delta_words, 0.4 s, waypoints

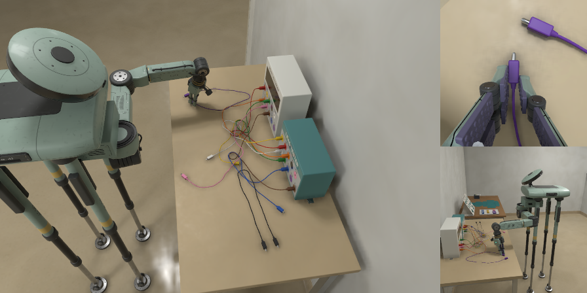R -136 1152 1272, -20 97 13, 54 0 84, 12. Base. Camera 1175, 0 77 64, 100 0 0

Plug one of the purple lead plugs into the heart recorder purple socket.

R right 14 up 33 near 19 cw 11 close 12 B500500500
